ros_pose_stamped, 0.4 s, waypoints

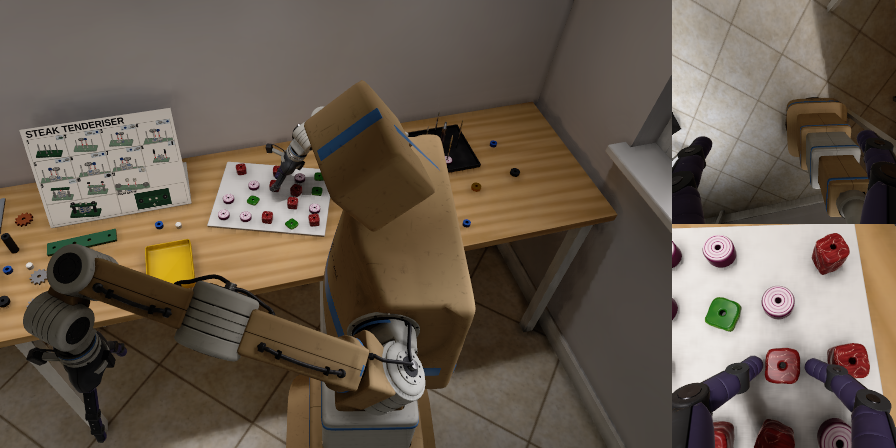R 272 -592 42, 46 -10 -89, -21 -98 0, 37, tips 0 -27 146, 0 27 147. L 482 256 421, 0 0 -100, 0 -100 0, 126, tips 0 75 146, 0 -74 147. Base. Camera 124 649 1336, -2 -64 -77, -100 2 1
right_pose: {position: {x: 0.2717, y: -0.5924, z: 0.0417}, orientation: {x: 0.965, y: -0.103, z: 0.238, w: 0.024}}
right_gripper: {position: 0.0372}
right_thumb: {thumb_x: 0.0000, thumb_y: -0.0271, thumb_z: 0.1459}
right_index: {index_x: 0.0000, index_y: 0.0267, index_z: 0.1467}
left_pose: {position: {x: 0.4824, y: 0.2563, z: 0.4211}, orientation: {x: -1.000, y: 0.000, z: 0.001, w: 0.001}}
left_gripper: {position: 0.1261}
left_thumb: {thumb_x: 0.0000, thumb_y: 0.0745, thumb_z: 0.1460}
left_index: {index_x: 0.0000, index_y: -0.0741, index_z: 0.1465}
base: {forward: 0.0000, left: 0.0000, turn_left: 0.000}

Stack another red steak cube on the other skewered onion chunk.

right_pose: {position: {x: 0.2720, y: -0.5922, z: 0.0312}, orientation: {x: 0.964, y: -0.104, z: 0.241, w: 0.025}}
right_gripper: {position: 0.0373}
right_thumb: {thumb_x: 0.0000, thumb_y: -0.0268, thumb_z: 0.1459}
right_index: {index_x: 0.0000, index_y: 0.0268, index_z: 0.1466}
left_pose: {position: {x: 0.4826, y: 0.2563, z: 0.4210}, orientation: {x: -1.000, y: 0.000, z: 0.001, w: 0.000}}
base: {forward: 0.0001, left: -0.0002, turn_left: 0.001}
